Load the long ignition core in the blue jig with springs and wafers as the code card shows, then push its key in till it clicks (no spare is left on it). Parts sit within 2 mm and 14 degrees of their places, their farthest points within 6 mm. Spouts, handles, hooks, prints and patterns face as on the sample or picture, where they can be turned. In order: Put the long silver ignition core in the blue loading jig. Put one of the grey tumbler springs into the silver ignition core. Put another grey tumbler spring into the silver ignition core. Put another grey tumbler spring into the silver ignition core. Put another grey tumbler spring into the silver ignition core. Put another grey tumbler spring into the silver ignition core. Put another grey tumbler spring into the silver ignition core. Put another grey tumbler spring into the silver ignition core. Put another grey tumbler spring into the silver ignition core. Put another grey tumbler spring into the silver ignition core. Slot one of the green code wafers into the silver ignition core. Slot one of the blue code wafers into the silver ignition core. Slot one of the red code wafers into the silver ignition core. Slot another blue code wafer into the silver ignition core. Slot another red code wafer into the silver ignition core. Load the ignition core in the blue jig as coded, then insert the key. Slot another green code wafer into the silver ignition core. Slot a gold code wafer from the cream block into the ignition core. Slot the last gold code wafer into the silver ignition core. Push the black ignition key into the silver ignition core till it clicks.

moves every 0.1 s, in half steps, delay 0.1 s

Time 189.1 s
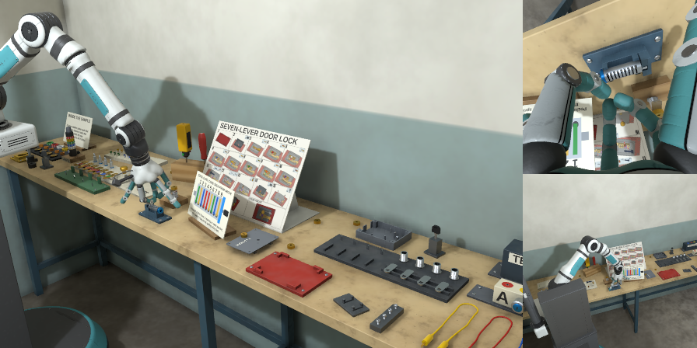C520 R408669654518597518542476588008t500488632i611464631m508510632r492509633l389464631e335530663

R491478516t500494500m503505500r497505500
R482478534
R475482552
R465486570499502502500
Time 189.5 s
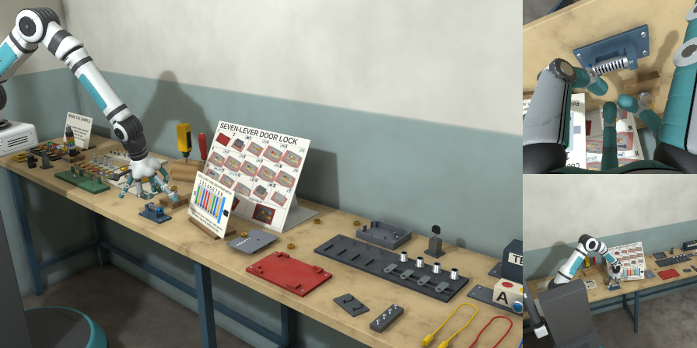C520 R405665660518597518542476588020t500482632i611464631m511514632r490514633l389464631e332526666

R460490583499502504500
R455494590499502504500
R454496594499502504500
R455496596497502503500
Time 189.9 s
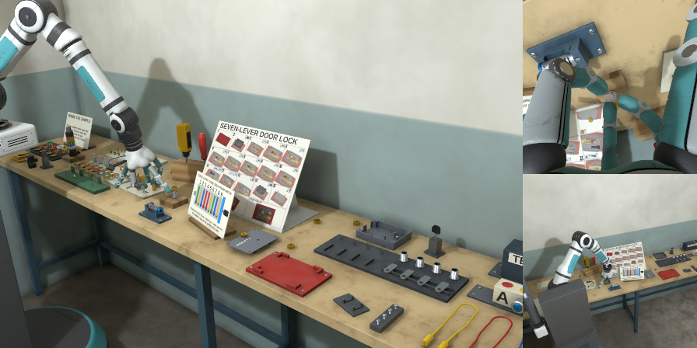C520 R397663678516597517544478587020t500482632i611464631m511515632r489515633l389464631e329520675

R455498596497502503500
R453498595499502504500
R453498595499502504500
R453498595499504504500
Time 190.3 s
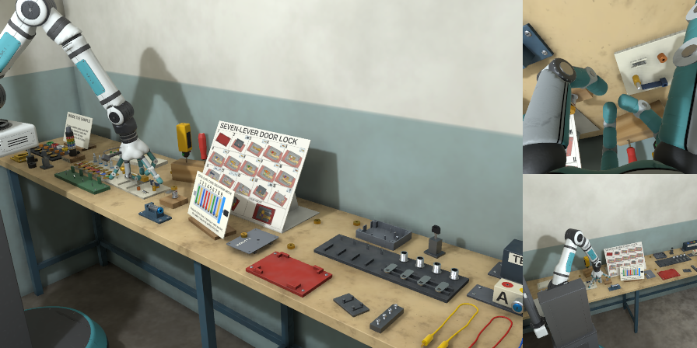C520 R387663698514598514546481587020t500482632i611464631m511515632r489515633l389464631e325516686

R456498594499504504500
R454498594499502504500
R453498595499502504500
R453498595499504504500
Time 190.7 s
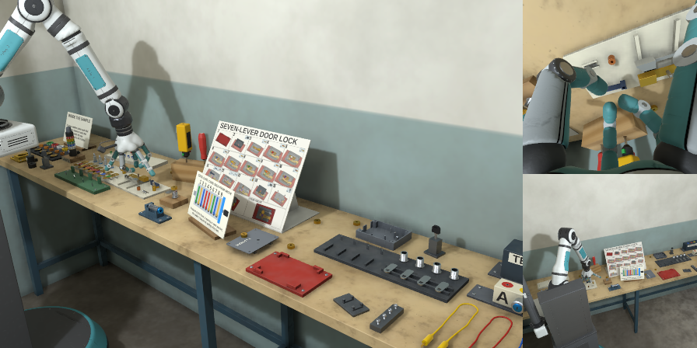C520 R377663719512599512548484586020t500482632i611464631m511515632r489515633l389464631e321514698

R456498594498504506500
R456498594498504506500
R456498594499504504500
R454498594499504504500
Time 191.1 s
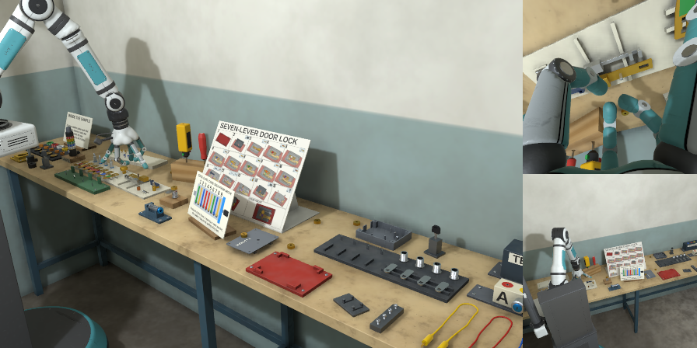C520 R368663740509599509551488585020t500482632i611464631m511515632r489515633l389464631e317513709

R454498594498504506500
R454498594496504505500
R456498594
R456498594499502504500
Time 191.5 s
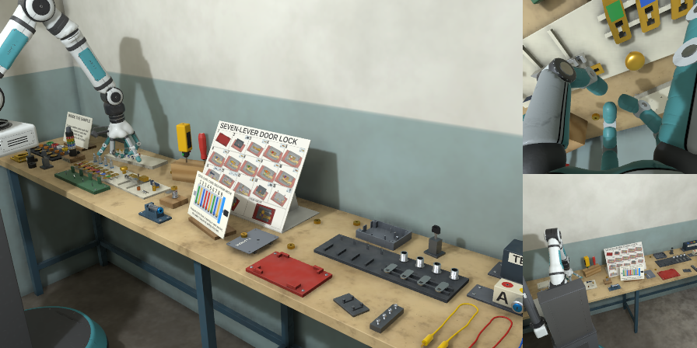C520 R358663761507600506554492584020t500482632i611464631m511515632r489515633l389464631e312515721

R456498594499504504500
R455500592499504504500
R455500592499504504500
R457498592499502504500
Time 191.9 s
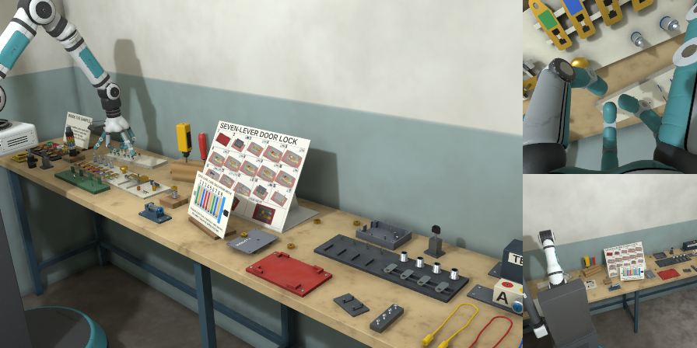C520 R348663781504600503556495582020t500482632i611464631m511515632r489515633l389464631e307518731

R456498594499502504500
R455502592499502504500
R457504592499502504500
R459508587499502504500
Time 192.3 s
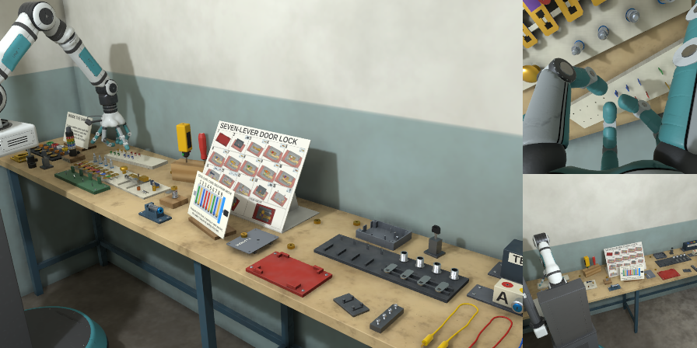C520 R338664802502600501558498582020t500482632i611464631m511515632r489515633l389464631e302524742

R462514579
R469522567501502503500
R474528554
R483532538
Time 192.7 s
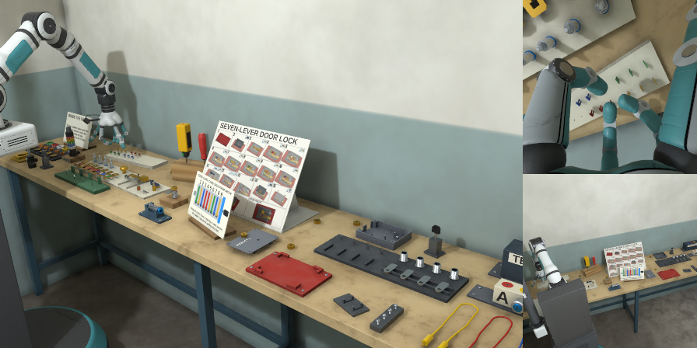C520 R331668819500600500559500581020t500482632i611464631m511515632r489515633l389464631e299533752

R488534523500500500500
R493530512
R498522506
R500510500
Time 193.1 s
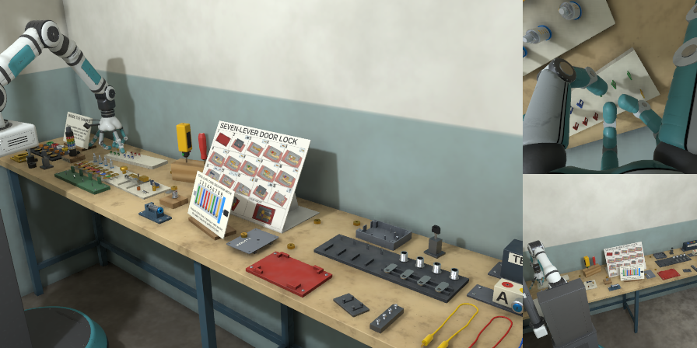C520 R328675824500600499559500580020t500482632i611464631m511515632r489515633l389464631e299541757

hold
hold
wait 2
R501498496
R502496494
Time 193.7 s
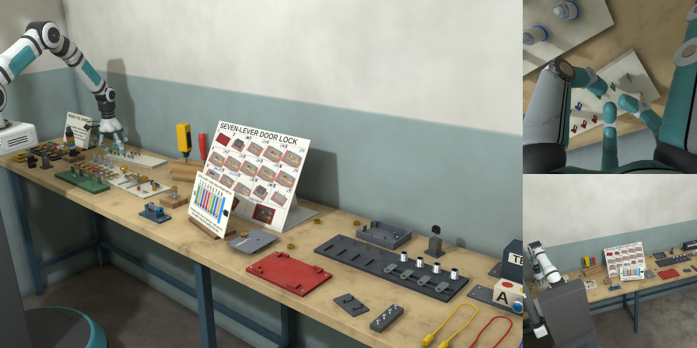C520 R328676824500600500559500580020t500482632i611464631m511515632r489515633l389464631e299542758

hold
hold
hold
R497506497
R493514495
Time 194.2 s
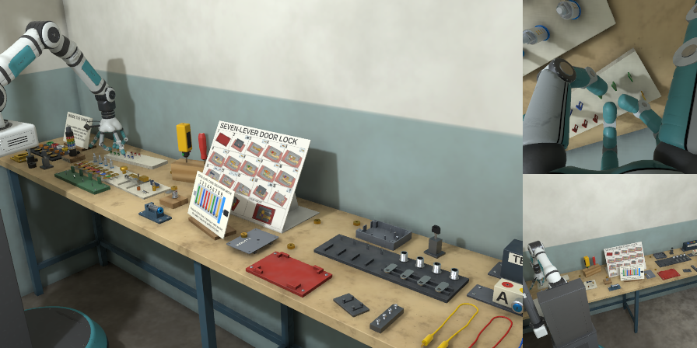C520 R328676824500600500559500580020t500482632i611464631m511515632r489515633l389464631e299542757

R493520495
R496522494
R498520495500502500500
R499512497
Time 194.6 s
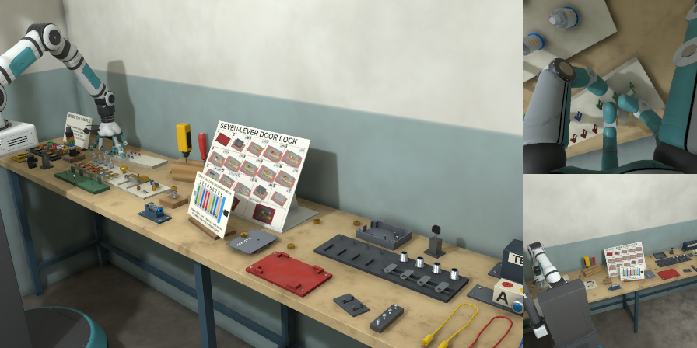C520 R327680823500600500559500580020t500482632i611464631m511515632r489515633l389464631e299544759

R499504497
R499500497
hold
hold
Rt500502500i501499498m499499500r501498500
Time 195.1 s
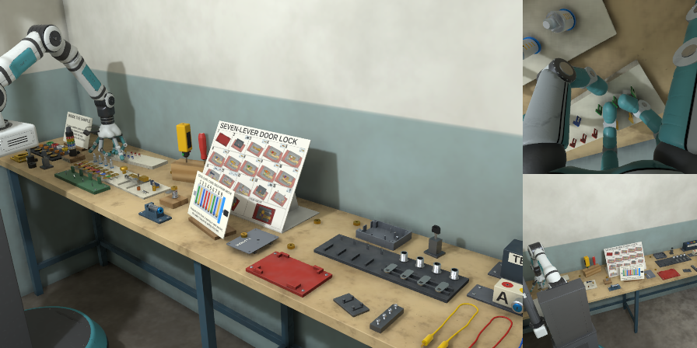C520 R327682823500600500560500580020t500482632i611464631m511515632r489515633l389464631e299545759

Rt500505500m497496500r503496500
hold
Rt500501500i503499497m499499500r501499499
Rt500501499i502500498m499499499r501498499l500499500
Rt500501500i504499496r501499500l498499498
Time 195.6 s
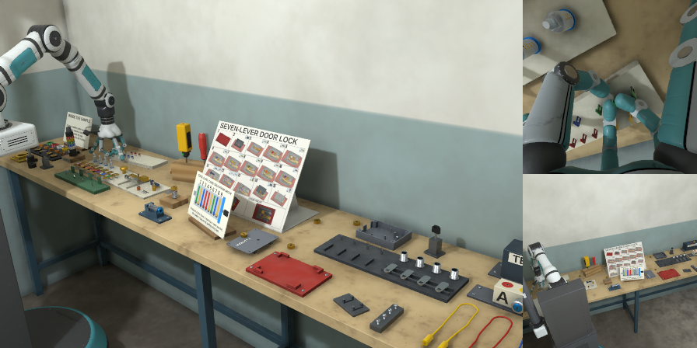C520 R327682823500600500560500580012t500486632i609464633m509512633r492511633l389464631e299545759

R501498498t500501499i503500498r501499499l500500499
Rt500501500i502499498l501501501
Rt500500501i504499496m499499501r501500500l499500499
R501492498t500500501r500500501
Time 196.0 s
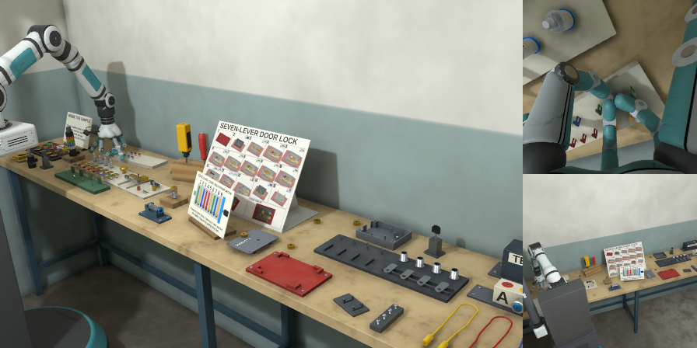C520 R327682823500600500560500580011t500487632i610464632m508511632r492510632l389464631e299545759

R501484496
R503472493m499499500
R506460485
R512446470r501500500
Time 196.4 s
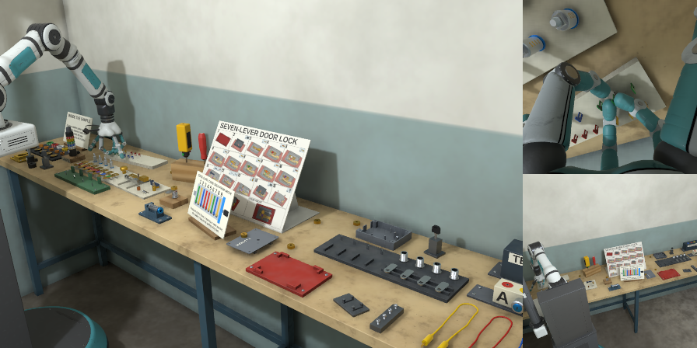C520 R327680823500600499560500580011t500487633i612464629m508511633r492511633l388464630e299543758

R520438454
R529442432
R536456415
R542470407500502500500r501500499
